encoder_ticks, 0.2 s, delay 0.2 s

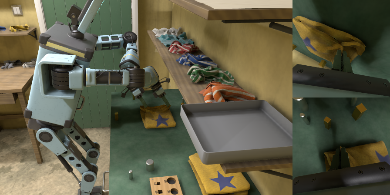R joints 106 -6 -112 68 -123 78 80, 591 23 857, 52 -25 -82, 0 -96 30, 3. L joints 115 20 -124 119 -145 57 -51, 448 25 856, 50 -26 -83, 0 95 -30, 3. Torso joints 448. Base. Camera 314 -1265 1600, 9 88 -47, 99 -11 0
3252,1983,779,2817,651,2935,2953,3,3361,2272,636,3407,402,2701,1464,3,448,0,0,2048

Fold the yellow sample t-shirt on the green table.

3216,1892,763,2668,680,2967,2877,1,3317,2352,636,3414,329,2624,1464,0,447,0,0,2048
